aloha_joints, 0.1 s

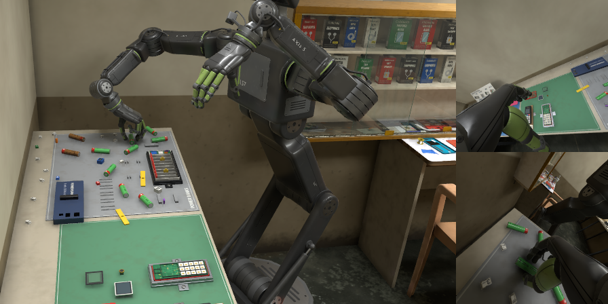R joints 80 59 -106 84 113 -92 -139, 360 -364 19, -1 0 -100, -93 36 1, 28, tips 15 25 124, 24 68 126, 6 68 125, -10 40 66, -22 39 60. L joints 112 65 -70 108 86 -98 41, 447 310 411, 0 0 -100, -100 0 0, 96, tips 15 12 123, 21 -106 124, 4 -106 125, -13 -107 122, -28 -104 102. Torso joints 470. Base. Camera 1130 1315 840, -53 -73 -43, -83 56 7
[1.949, 1.143, -1.221, 1.878, 1.498, -1.703, 0.712, 1.00, 0.015, 0.012, 0.123, 0.021, -0.106, 0.124, 0.004, -0.106, 0.125, -0.013, -0.107, 0.122, -0.028, -0.104, 0.102, 1.398, 1.038, -1.854, 1.459, 1.976, -1.612, -2.425, 0.29, 0.015, 0.025, 0.124, 0.024, 0.068, 0.126, 0.006, 0.068, 0.125, -0.010, 0.040, 0.066, -0.022, 0.039, 0.060, 0.470, 0.000, 0.000, 0.000]

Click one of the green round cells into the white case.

[1.949, 1.143, -1.221, 1.878, 1.498, -1.703, 0.712, 1.00, 0.015, 0.012, 0.123, 0.021, -0.106, 0.124, 0.004, -0.106, 0.125, -0.013, -0.107, 0.122, -0.028, -0.104, 0.102, 1.389, 1.035, -1.854, 1.454, 1.973, -1.604, -2.429, 0.27, 0.015, 0.028, 0.124, 0.024, 0.065, 0.126, 0.006, 0.066, 0.125, -0.010, 0.040, 0.066, -0.021, 0.039, 0.060, 0.470, 0.000, 0.000, 0.000]
